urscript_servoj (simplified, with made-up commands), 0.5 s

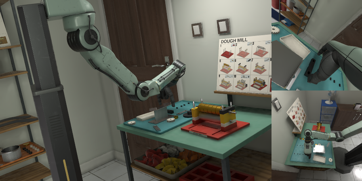R joints -22 35 71 38 -102 -78, 580 333 826, -1 0 -100, -32 95 0, 65, tips 19 -1 149, 19 114 150, 8 52 90, -13 49 79. Torso joints 590. Base. Camera -165 -1314 1300, 31 93 -20, 92 -35 -16
servoj([-0.3783, 0.6124, 1.2467, 0.6663, -1.7749, -1.3532])
rq_move(111)
set_thumb([0.019, -0.001, 0.149])
set_index([0.019, 0.114, 0.150])
set_middle([0.008, 0.052, 0.090])
set_ring([-0.013, 0.049, 0.079])
set_torso([0.590])
set_base([0.000, 0.000, 0.0000])

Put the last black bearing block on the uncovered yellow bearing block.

servoj([-0.3740, 0.5999, 1.2057, 0.6602, -1.7306, -1.3906])
set_thumb([0.019, -0.002, 0.149])
